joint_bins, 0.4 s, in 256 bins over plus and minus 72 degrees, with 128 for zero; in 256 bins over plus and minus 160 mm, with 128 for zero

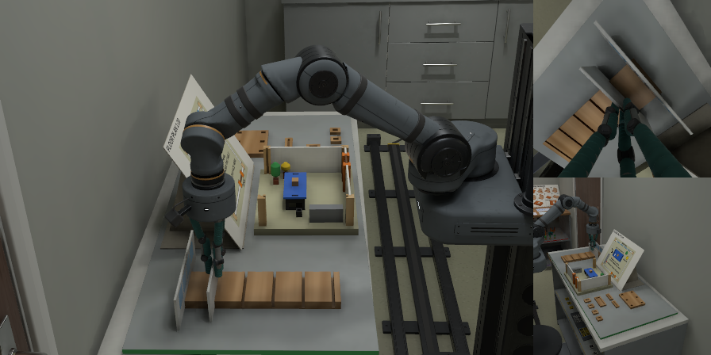R joints -61 50 46 77 -17 66 81, 572 228 76, 0 1 -100, 100 3 0, 10. Torso joints 702. Base. Camera 342 1436 958, 9 -87 -48, -100 -8 -4

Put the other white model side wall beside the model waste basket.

130 126 123 127 126 135 125 0 128 128 128 128
